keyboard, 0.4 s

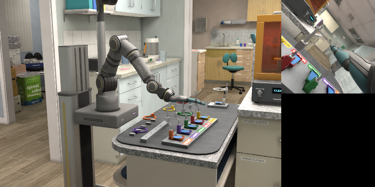R 229 385 1440, 41 88 -23, 77 -47 -43, 25, tips 46 87 62, 23 120 81, 4 129 86. Base. Camera 481, 0 19 98, 100 1 0

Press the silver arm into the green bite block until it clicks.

> d1 f6 s1 x1
